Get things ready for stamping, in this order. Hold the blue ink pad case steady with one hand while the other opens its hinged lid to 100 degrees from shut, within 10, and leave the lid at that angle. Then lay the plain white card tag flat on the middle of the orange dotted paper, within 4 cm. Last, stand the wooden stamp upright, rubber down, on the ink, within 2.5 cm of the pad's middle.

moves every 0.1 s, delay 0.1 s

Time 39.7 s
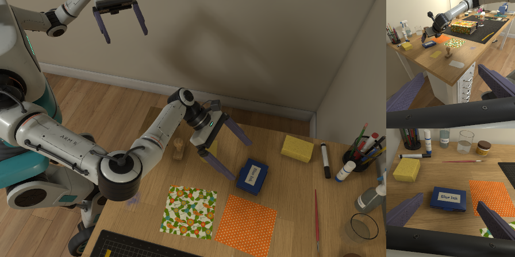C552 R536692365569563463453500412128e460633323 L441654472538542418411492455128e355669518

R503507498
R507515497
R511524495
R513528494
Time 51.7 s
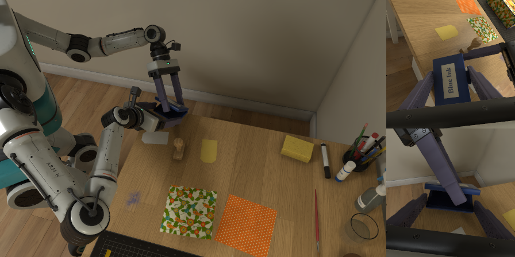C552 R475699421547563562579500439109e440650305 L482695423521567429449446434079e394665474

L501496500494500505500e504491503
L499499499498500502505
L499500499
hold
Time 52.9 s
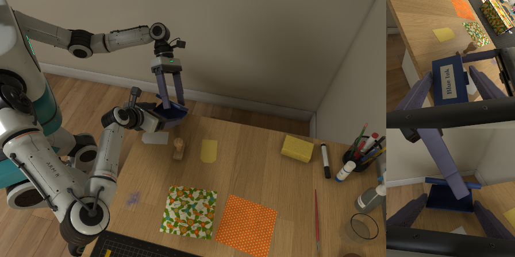C552 R475699421547563562579501439109e440650305 L482694423518564425451440437087e396663475

L500502500
L500501502502499497500
L500498506506497491500
L501496508510497488500
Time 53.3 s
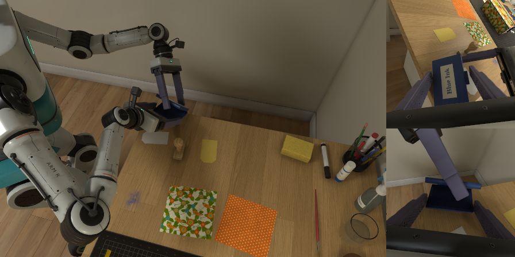C552 R475699421547563562579501439109e440650305 L482694424526567430448448432087e393666476

L503494508512499488500
L507492509514500488500
L509490511514500489500
L510487514514500489500
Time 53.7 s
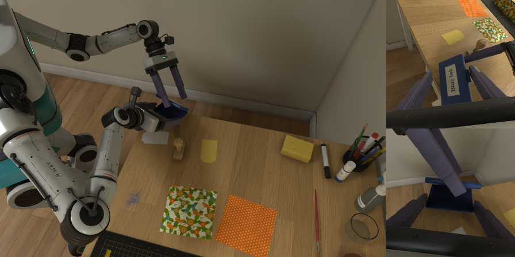C552 R475699421547563562579500439109e440650305 L485690428537573443442470424087e391668478

L512485516514500490500
L513485516513500490500
L513486516512500490500
L511490516510500493500
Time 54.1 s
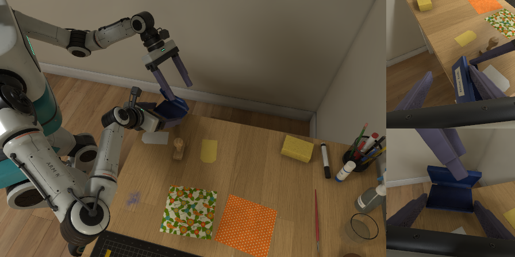C552 R475699421547563562579501439109e440650305 L490684435549576458439495421087e392666481

L510494515
L509499512
L507500509
L504500505
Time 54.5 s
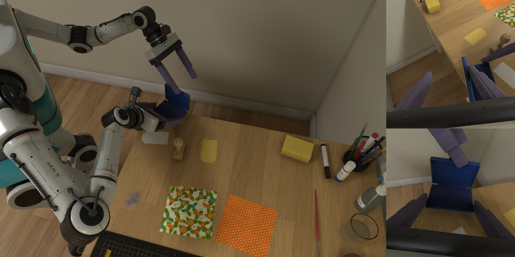C552 R475699421547563562579500439109e440650305 L494683440550577461439500421087e394663482

L502500502500500499500
hold
L500500500
hold
L498497499
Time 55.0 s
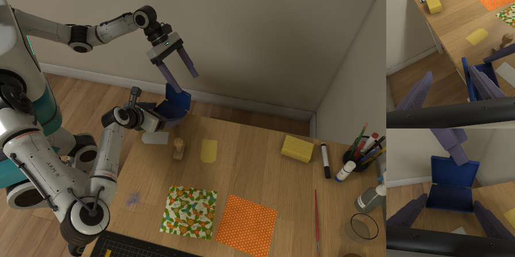C552 R475699421547563562579500439109e440650305 L495683441551577461439500421087e394663483

L494493497
L485484502e497500509
L475474512e493500518
R503496497500502499500 L469471523
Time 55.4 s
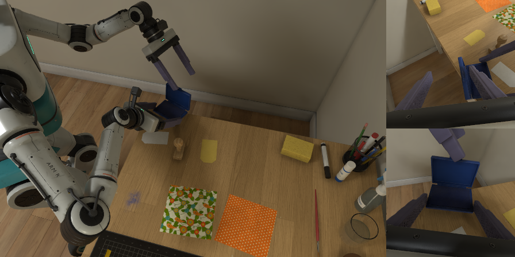C552 R475699421547563562579500439109e440650305 L487674444552576461439501421087e392663487

R510488492500506499500 L468476532
R519481485500511500500 L468482538
R527478480500515500500 L468486540
R532481476500518500500 L468487540
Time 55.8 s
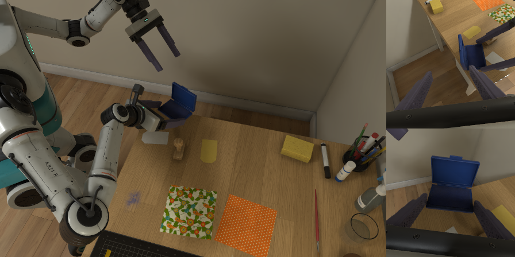C552 R483692415556563554569500428109e441647304 L475667458552576461439501421087e385665497

R534490473500519500500 L469487541
R534497473500519500500 L473489536
R533500473500518499500 L479492527e487497518
R533501473500519499500e504504505 L487495516
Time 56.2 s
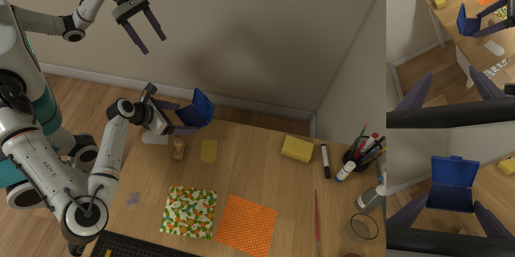C552 R497690403569563537547500412109e441647304 L463662473552576461439500421087e377666506

R532502473500519500500 L495498507
R532502473500519500500
R532503472500518500500
R531504473499518499500e509500510
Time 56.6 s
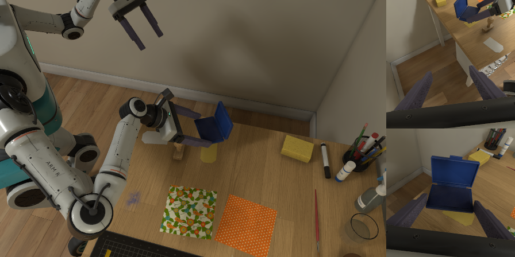C552 R511691391576563516520501402109e443650307 L462662474551576461439500421087e377665507

R531505473499519499500e513495511
R531507473500519500500e512497512
R530509472500518500500e511499513
R529509472500518500500e510500513
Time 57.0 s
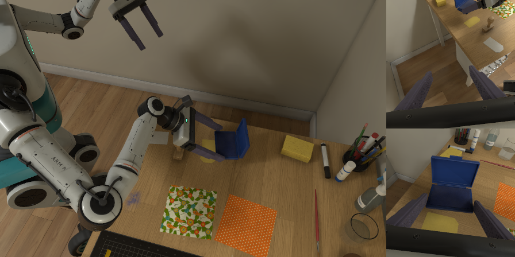C552 R525694379577563493491500400109e448648312 L462662474551577461439500421087e377665507

R529509473500518500500e511502516
R529510473500519500500e511503518
R529511473500519499500e511504520
R525513476500516499500e509503518
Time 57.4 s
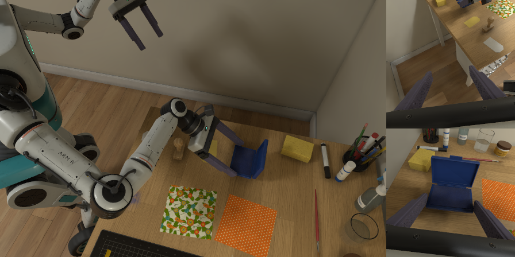C552 R538699367572563472463500407109e453650320 L462662474551577461439500421087e377665507

R518517482500511500500e507503515
R511518490500506500500e505502510
R504516496e503501506
R500512499e501502503
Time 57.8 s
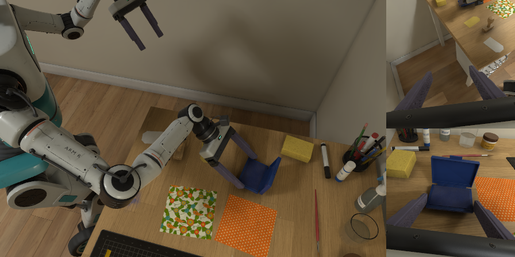C552 R543706362568563464453500412109e455650325 L462662474551577461439500421087e377665507

R499507500500500500500e501501502
R499504501e501500502
hold
L500500500
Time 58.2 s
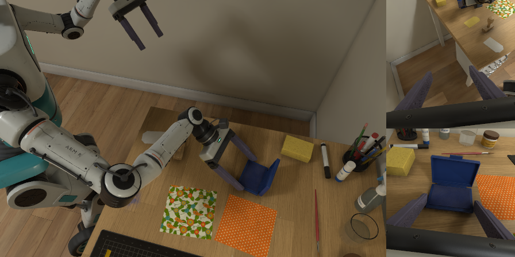C552 R543707362569563463453501412109e455651325 L462662474551576461439500421087e377665507

R500502500
hold
R500501500500500501513
hold
hold
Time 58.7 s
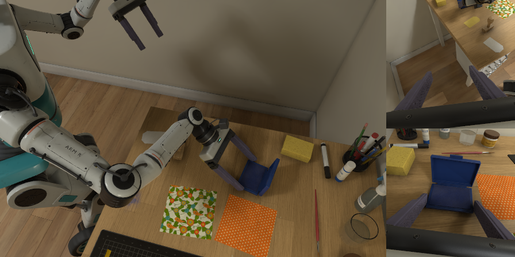C552 R543708362569563464453501412111e455651325 L462662474551576461439500421087e377665507

hold
hold
hold
R496496503
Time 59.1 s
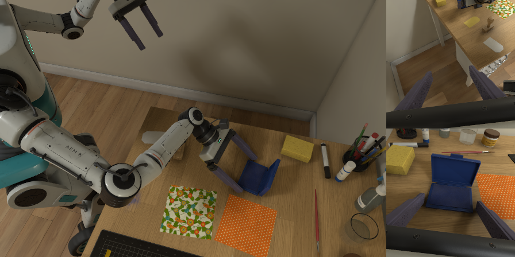C552 R543708362568563463453500412122e456651325 L462662474551576461439500421087e377665507

R488488507
R476482509500499502500
R463482510502497507500
R454484509503495512500
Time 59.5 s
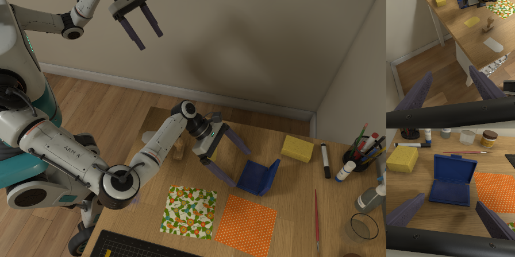C552 R530701366565568467456499410122e455648322 L462662474551576461439500421087e377665507

R449488509504494515500
R449492510504493516500
R450495513504493516500
R452498517504493517500
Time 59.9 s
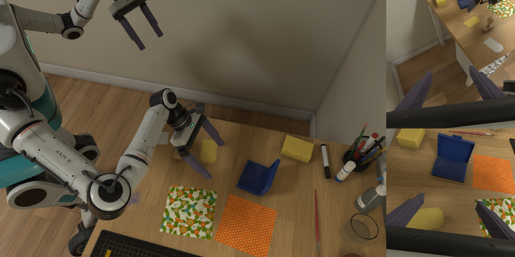C552 R511697371553581477465496406122e452643315 L462662474551576461439500421087e377665507

R453500520504493517500
R454500522504493517500
R453500523505493517500
R454501525505493517500e505501508
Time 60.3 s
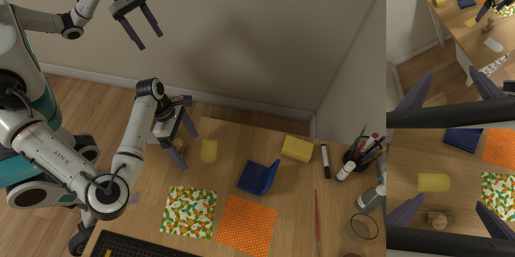C552 R491697380534593488477496403122e453643315 L462662474551576461439500421087e377665507

R455504528504493517500e507505512
R458506532504493517500e508510519
R459509535505493517500
R465508532504494515500
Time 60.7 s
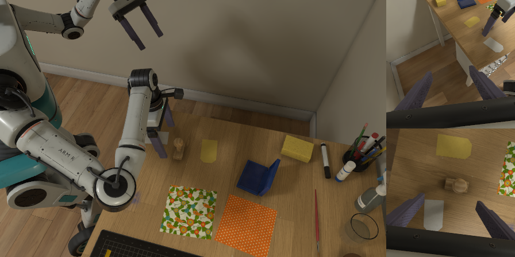C552 R471700395508600497489498401122e456647322 L462662474551577461439500421087e377665507

R474506525503495511500
R485504515502497507500
R494502506
hold
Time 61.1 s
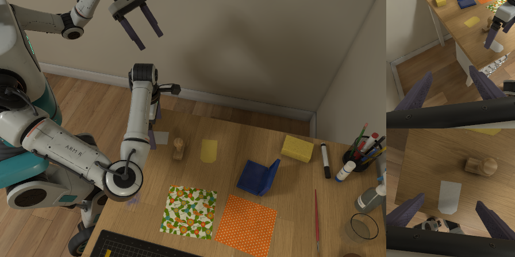C552 R465701401500600500493500400122e457650328 L462662474551577461439500421087e377665507

R500500500
hold
R500502500500500500460
R499505500500500500460
R498509501500501500460
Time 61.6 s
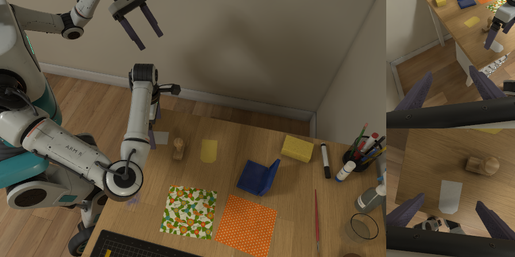C552 R465703401500600500493500400096e457650328 L462662474551576461439500421087e377665507

R498512501500501500460
R498513501500500500479
R499512501
R499511501
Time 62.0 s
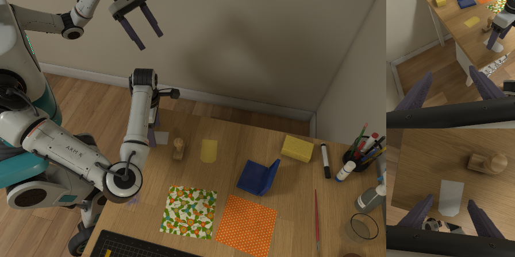C552 R464708401500600500493500400065e456652328 L462662474551576461439500421087e377665507

R500509500
R500507500
R500504500
R500502500
